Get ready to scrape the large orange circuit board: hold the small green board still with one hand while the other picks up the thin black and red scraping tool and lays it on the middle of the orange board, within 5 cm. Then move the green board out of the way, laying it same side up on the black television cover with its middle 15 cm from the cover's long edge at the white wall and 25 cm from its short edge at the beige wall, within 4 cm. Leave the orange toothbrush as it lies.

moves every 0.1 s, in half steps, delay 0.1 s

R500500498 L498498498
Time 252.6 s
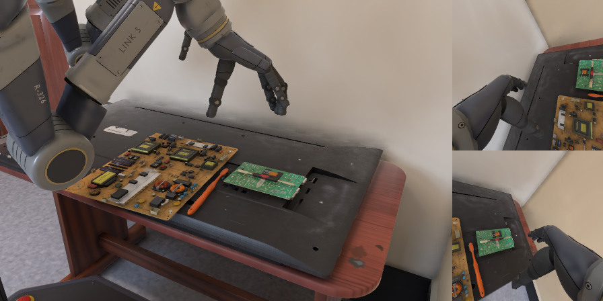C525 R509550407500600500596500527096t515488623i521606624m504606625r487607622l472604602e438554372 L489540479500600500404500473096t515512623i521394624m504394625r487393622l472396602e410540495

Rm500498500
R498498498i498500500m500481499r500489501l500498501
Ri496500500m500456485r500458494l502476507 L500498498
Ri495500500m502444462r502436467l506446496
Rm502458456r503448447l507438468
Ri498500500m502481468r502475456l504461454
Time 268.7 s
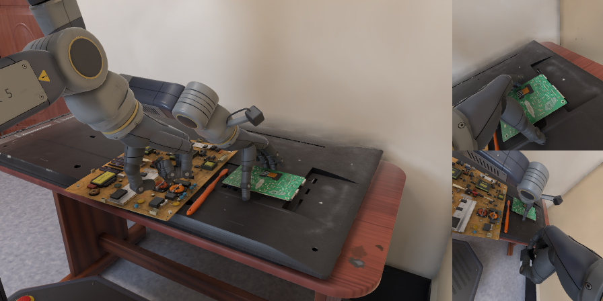C525 R476571373500600500576500565007t517531606i518563608m507543574r490540566l479539559e429534284 L521598425527595486442504419096t516521620i524373613m504383624r487385618l467385595e427558457

hold
Lt499499501
Lt499488505i500497498
Lt498483504
Lt497474506
Lt498471504i500499499
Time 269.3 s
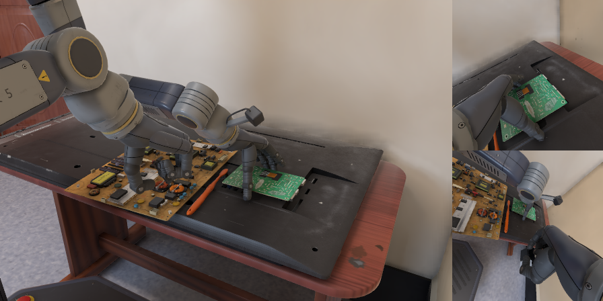C525 R476571373500600500576500565007t517531606i518563608m507543574r490540566l479539559e429534284 L521598425527595486442504419096t515511623i524373613m504383624r487385618l467385595e427558457

Lt494470504
Lt494471503
hold
L501500508t494477501m501504501r501503502
Lm501508502r501506503
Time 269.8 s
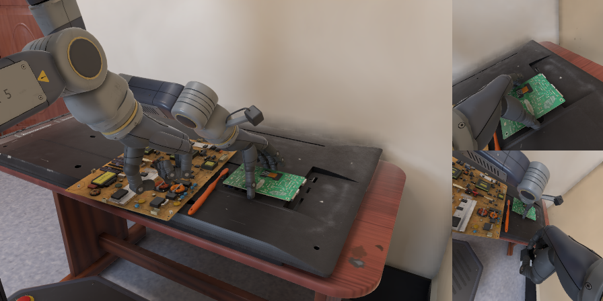C525 R476571373500600500576500565007t517531606i518563608m507543574r490540566l479539559e429534284 L520597424527595485442504419096t512497626i524372612m504380623r486382617l467385595e427558457

Lm502511503r501509505
Lm502514504r501512505
Lm502516504r501515505
Lm501516504r501513504
L498500502
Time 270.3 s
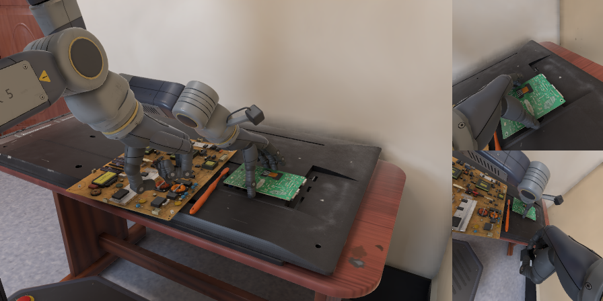C525 R476571373500600500576500565007t517531606i518563608m507543574r490540566l479539559e429534284 L521597425527595485442504418096t512497626i524372612m504381623r487383619l467385595e427558457

L498498500
L498494500
L498492500
L500490500
L500488500
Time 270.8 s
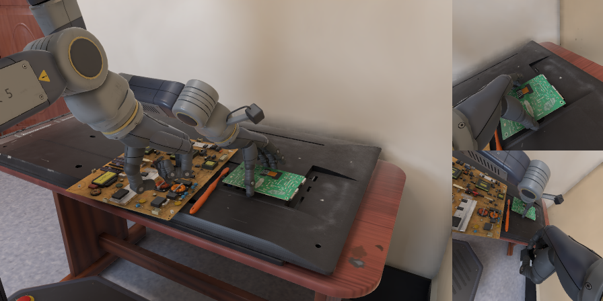C525 R476571373500600500576500565007t517531606i518563608m507543574r490540566l479539559e429534284 L520596425527595486442504419096t510498626i524372612m504383623r487384619l467385595e427558457

L498482500
L498476500e509496507
L498474500
L498476502
L498484500
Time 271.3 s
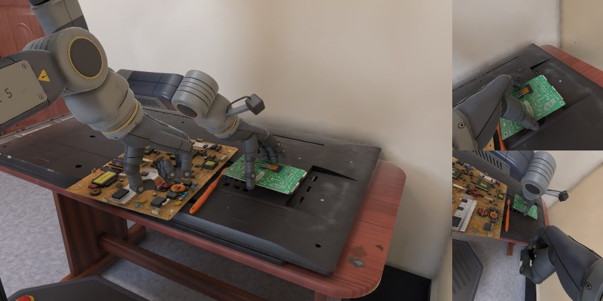C525 R476571373500600500576500565007t517531606i518563608m507543574r490540566l479539559e429534284 L520592425527595486442504419096t509498626i524372612m504383623r487384619l467385595e429557458

hold
hold
hold
L504498520
L510498541
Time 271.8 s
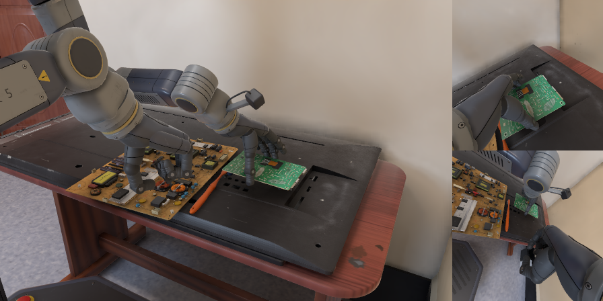C525 R476571373500600500576500565007t517531606i518563608m507543574r490540566l479539559e429534284 L520590425527595486442504419096t509498626i524372612m504383623r487384619l467385595e429557458

L516498565
L520496582
L523496594e488498521
L523496596e495494527
L523496596
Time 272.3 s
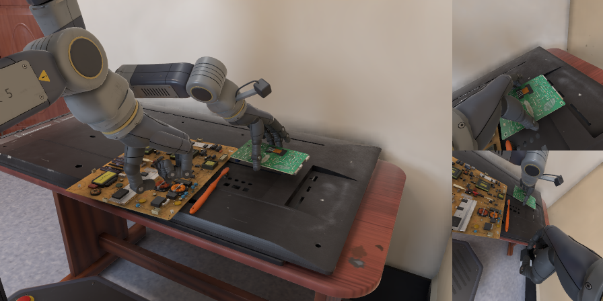C525 R476571373500600500576500565007t517531606i518563608m507543574r490540566l479539559e429534284 L526590443527595485442504419096t509498626i524372612m504383623r487384619l467385595e425557461

L523496596
L525496596
L525496594
L520500584e511484533
L517506571
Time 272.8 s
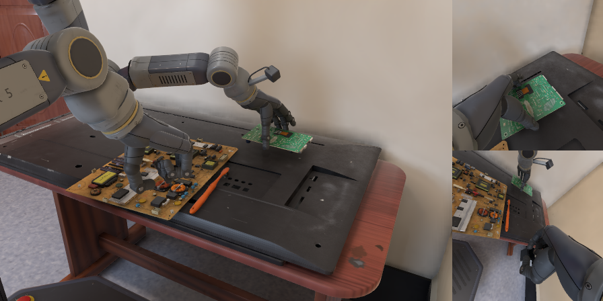C525 R476571373500600500576500565007t517531606i518563608m507543574r490540566l479539559e429534284 L534590472527595485442504419096t509498626i524372612m504383623r487384619l467385595e427553470

L510518545
L504530518
L500528504
L498518500
L498508500
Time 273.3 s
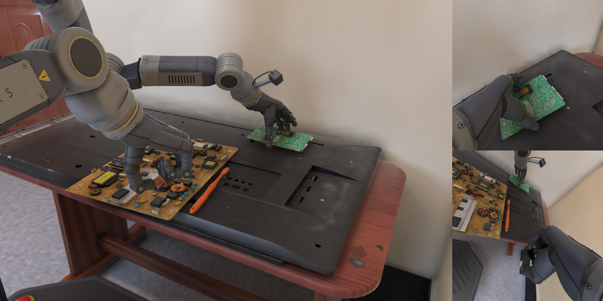C525 R476571373500600500576500565007t517531606i518563608m507543574r490540566l479539559e429534284 L536595480527595485442504419096t509498626i524372612m504383623r487384619l467385595e428553472

hold
L498500498
hold
Lt507502500m500491497r499492496
Lt513521495m500485493r498486492
Lt513521494m500485493r497486492
Lt509518494m500487493r498488492
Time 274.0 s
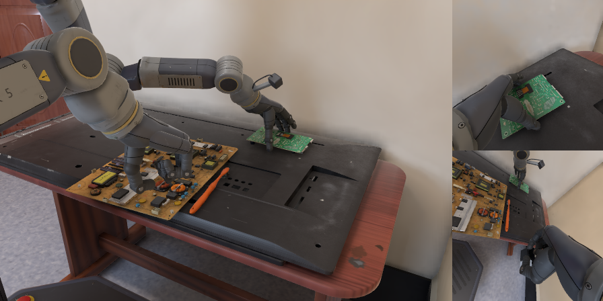C525 R476571373500600500576500565007t517531606i518563608m507543574r490540566l479539559e429534284 L536597480527595486442504419096t515501626i524372612m504376621r486378616l467385595e428553471

Lt498506497m500495498r500497498
Lt493502500m500499501r501501501
Lm500502502r501503503
hold
Lt498499500
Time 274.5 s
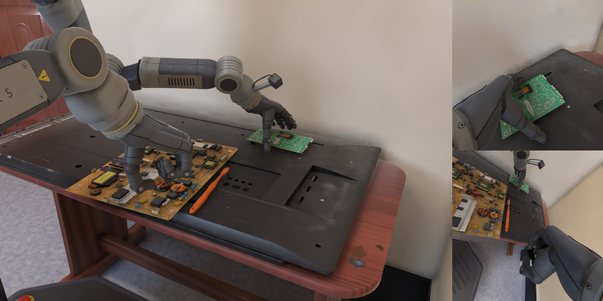C525 R476571373500600500576500565007t517531606i518563608m507543574r490540566l479539559e429534284 L536597480527595486442504419096t517519620i524372612m504365617r485370611l467385595e427553471

Lr500501500
hold
hold
L500482500
L498464500
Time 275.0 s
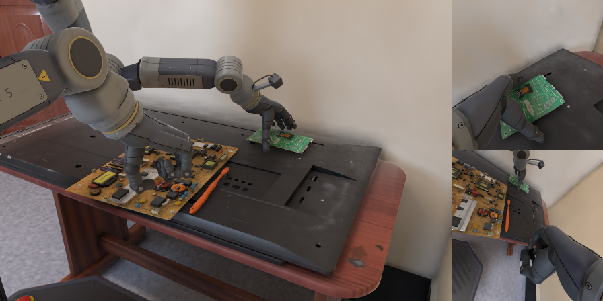C525 R476571373500600500576500565007t517531606i518563608m507543574r490540566l479539559e429534284 L536597480527595486442504419096t515518620i524372612m504366617r485371612l467385595e427553471

L494444499
L485432495e497496510
L461438488e476506498
L434454480e454520476
L419466476e439528456
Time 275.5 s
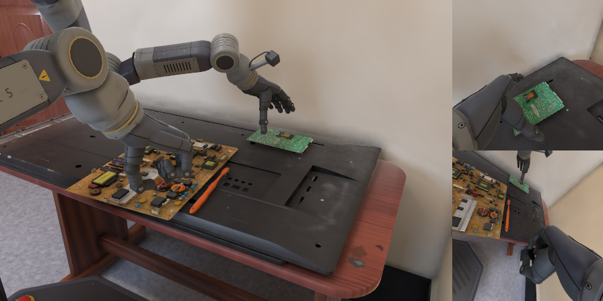C525 R476571374500600500576500565007t517531606i518563608m507543574r490540566l479539559e429534284 L530582478528595486442505419096t515518620i524372612m504366617r485371612l467385595e422555470

L415470472e438530440
L417474472e441526425
L421476475e448522415
L440482482
L459488488
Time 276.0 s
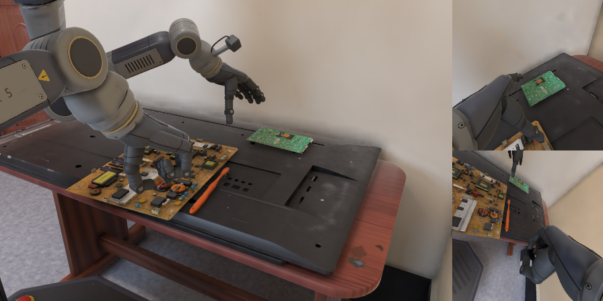C525 R476571373500600500576500565007t517531606i518563608m507543574r490540566l479539559e429534284 L510574472528595486442505419096t515518620i524372612m504366617r485371612l467385595e409560454

L479494494
hold
hold
hold
hold
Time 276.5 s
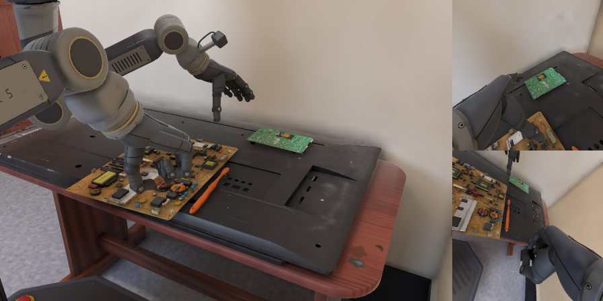C525 R476571373500600500576500565007t517531606i518563608m507543574r490540566l479539559e429534284 L505573471528595486442505419096t515518620i524372612m504366617r485371612l467385595e406561447

hold
hold
hold
hold
hold
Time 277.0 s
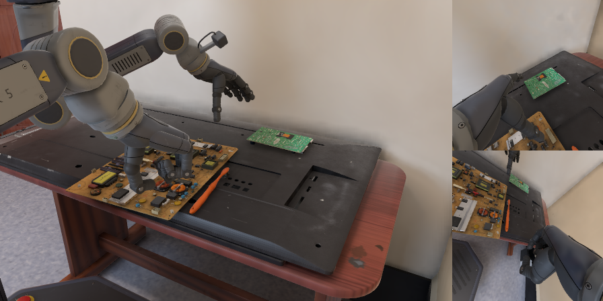C525 R476571373500600500576500565007t517531606i518563608m507543574r490540566l479539559e429534284 L505573471527595486442504419096t515518620i524372612m504366617r485371612l467385595e406561447

hold
hold
hold
hold
hold
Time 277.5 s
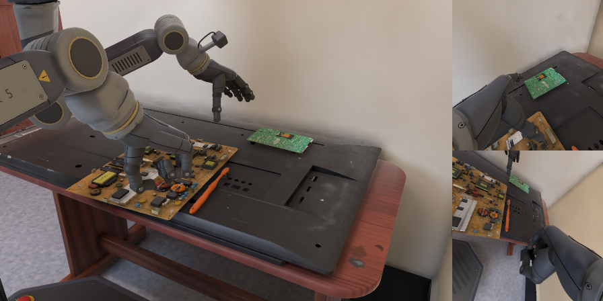C525 R476571373500600500576500565007t517531606i518563608m507543574r490540566l479539559e429534284 L505573471527595486442504419096t515518620i524372612m504366617r485371612l467385595e406561447

done
